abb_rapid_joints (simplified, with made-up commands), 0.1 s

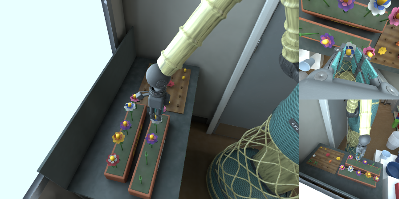R joints 148 0 0 113 -1 -35 30, 685 -223 246, 1 -1 -100, -48 -88 0, 27. Torso joints 638. Base. Camera 808 222 912, -13 -62 -78, -97 22 -2
MoveAbsJ [148.2,0.4,0.3,113.0,-1.4,-34.5,29.7], v10, fine, tool0;
g_MoveTo 27.2;
Set_torso [638.1];
Set_base [0.0,0.0,0.0];

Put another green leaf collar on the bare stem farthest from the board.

MoveAbsJ [149.6,1.8,-1.1,113.2,-2.2,-35.7,28.5], v150, fine, tool0;
g_MoveTo 54.2;
